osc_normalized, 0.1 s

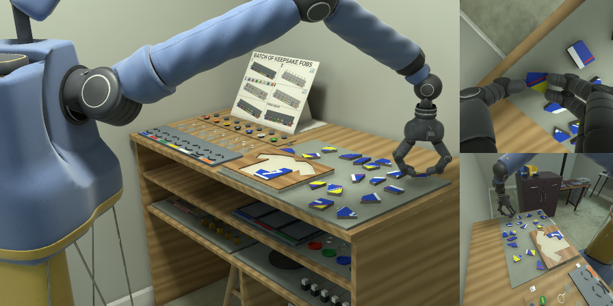R 555 -958 904, -1 4 -100, -29 96 4, 30, tips 0 -28 158, 15 25 160, -15 25 160. Base. Camera -1139 -1144 1579, 85 40 -33, 41 -91 -7

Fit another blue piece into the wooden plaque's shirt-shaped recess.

[0.000, 0.112, 0.031, -0.008, -0.001, -0.044, 0.79, 0.000, 0.000, 0.000, 0.000, 0.000, 0.000, 0.000, 0.000, 0.000, 0.000, 0.000, 0.000]
